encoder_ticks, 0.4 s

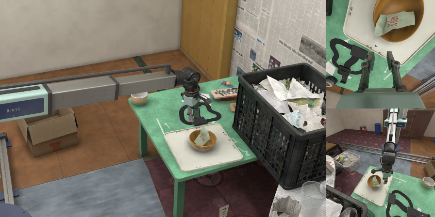R joints -10 81 252 262 -4 -76 -108, 1024 150 116, 11 -5 -99, -87 -48 -7, 33. Torso joints 398. Camera 270 -1263 1265, 32 76 -57, 93 -38 1
1938,2973,252,262,2003,1185,815,33,398

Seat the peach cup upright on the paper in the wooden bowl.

1872,2966,231,240,1971,1253,678,33,398
